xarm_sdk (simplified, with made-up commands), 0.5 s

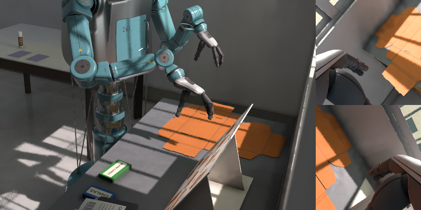R 582 -195 142, 22 -20 -96, 94 32 15, 96, tips 15 -12 123, 21 106 124, 4 106 125. L 384 230 188, 0 0 -100, -100 0 0, 96, tips 15 12 123, 21 -106 124, 4 -106 125. Base. Camera 1202 -1305 763, -52 74 -42, 80 59 5
right.set_servo_cartesian([581.5, -195.2, 142.4, 171.3, 14.7, 106.6])
right.set_gripper_position(850)
right.move_thumb(15.1, -12.1, 123.1)
right.move_index(21.2, 105.7, 124.2)
right.move_middle(4.1, 106.4, 125.3)
left.set_servo_cartesian([384.4, 230.3, 188.5, -180.0, 0.0, -90.0])
left.set_gripper_position(850)
left.move_thumb(15.1, 12.0, 123.1)
left.move_index(21.2, -105.7, 124.2)
left.move_middle(4.1, -106.2, 125.3)
base.move(0.0, 0.0, 0.0)

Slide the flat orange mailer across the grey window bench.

right.set_servo_cartesian([554.1, -202.8, 121.6, 180.0, 5.2, 99.5])
right.move_thumb(15.0, -12.0, 123.1)
right.move_index(21.2, 105.6, 124.3)
right.move_middle(4.0, 106.3, 125.3)
left.set_servo_cartesian([384.3, 230.3, 188.1, -180.0, 0.0, -90.0])
base.move(0.0, -0.1, 0.0)
